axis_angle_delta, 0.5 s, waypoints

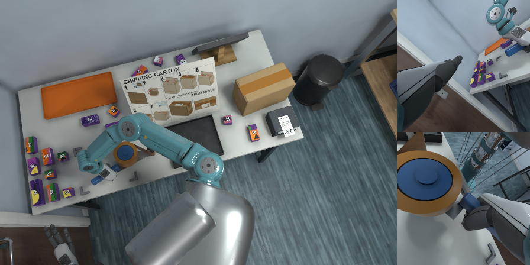R 508 -171 844, 35 -24 -91, -78 45 -42, 0, tips 15 64 103, 21 40 73, 5 35 68. L 491 156 995, 35 -20 -91, -80 45 -40, 30, tips 55 -104 74, 26 -143 97, 4 -154 102. Base. Camera 24 -62 2226, 10 -28 -96, -95 -30 -1

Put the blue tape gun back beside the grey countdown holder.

right position: -0.1 0.0 -3.3; rotation: -0.89 -0.08 0.44 0.8; thumb: 0.4 2.2 -2.2; index: -0.2 -0.5 -0.1; middle: 0.0 -0.1 -0.1
left position: 0.0 0.0 0.0; gripper: 3.0; thumb: 0.0 -0.1 0.1; index: 0.0 0.0 0.0; middle: 0.0 0.0 0.0
base: 0.0 0.0 0.0
